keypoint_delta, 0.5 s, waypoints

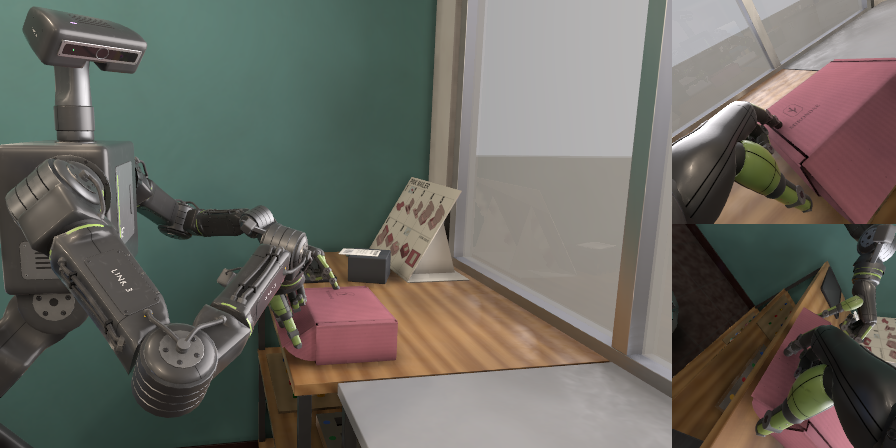R -83 386 1023, 25 96 13, -35 -4 93, 63, tips 15 -9 124, 16 94 126, 6 44 74, -10 41 66, -21 39 59. L -44 373 1241, 25 91 -33, -92 33 20, 66, tips 15 9 124, 15 -100 125, 6 -43 74, -10 -40 66, -21 -39 60. Base. Camera 444, 0 17 98, 100 -2 0

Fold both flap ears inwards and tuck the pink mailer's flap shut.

R501501501502499495499499503t500500500i499501500m500500500r500500500l500500499 L543437463486504540473514494t500500500i500499500m500500499r500500499l500500500
